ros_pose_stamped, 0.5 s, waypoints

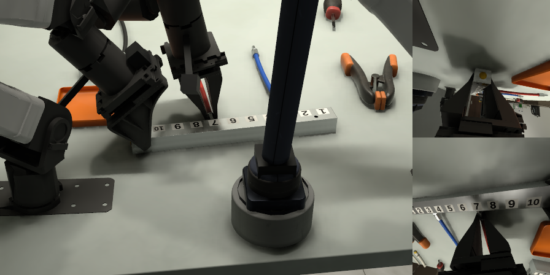R 211 66 22, 4 -21 -98, -13 97 -21, 10. L 165 166 17, 8 -62 -78, 99 13 0, 30. Camera -638 103 578, 82 -3 -58, -4 -100 -1
right_pose: {position: {x: 0.2110, y: 0.0661, z: 0.0220}, orientation: {x: -0.069, y: 0.992, z: -0.108, w: 0.012}}
right_gripper: {position: 0.0102}
left_pose: {position: {x: 0.1649, y: 0.1664, z: 0.0173}, orientation: {x: 0.623, y: 0.710, z: -0.216, w: 0.248}}
left_gripper: {position: 0.0299}

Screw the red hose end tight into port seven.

right_pose: {position: {x: 0.2096, y: 0.0648, z: 0.0222}, orientation: {x: -0.071, y: 0.986, z: 0.148, w: -0.008}}
right_gripper: {position: 0.0252}
left_pose: {position: {x: 0.1651, y: 0.1665, z: 0.0173}, orientation: {x: 0.622, y: 0.710, z: -0.217, w: 0.248}}
left_gripper: {position: 0.0199}
